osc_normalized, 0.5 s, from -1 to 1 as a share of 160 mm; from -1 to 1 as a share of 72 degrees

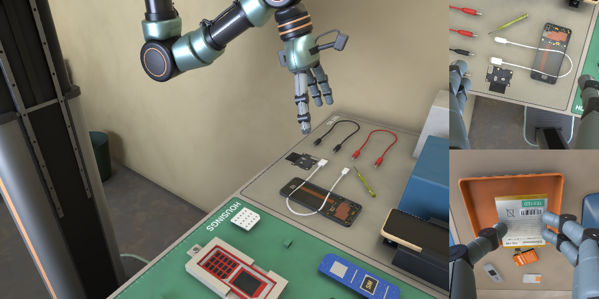R 366 -474 80, -1 1 -100, 9 100 0, 41, tips 0 -29 145, 12 29 147, -12 29 147. L 440 241 161, 37 0 -93, 0 -100 0, 126, tips 0 75 145, 12 -74 147, -12 -74 147. Base. Camera 539 -329 398, -40 76 -51, 88 47 0

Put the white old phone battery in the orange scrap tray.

[-0.002, 0.000, -0.286, 0.000, 0.000, 0.000, 0.58, 0.000, 0.000, 0.000, 0.000, 0.000, 0.000, 0.000, 0.000, 0.000, 0.000, 0.000, 0.000, 0.000, 0.000, 0.000, -1.00, 0.000, 0.000, 0.000, 0.000, 0.000, 0.000, 0.000, 0.000, 0.000, 0.000, 0.000, 0.000]
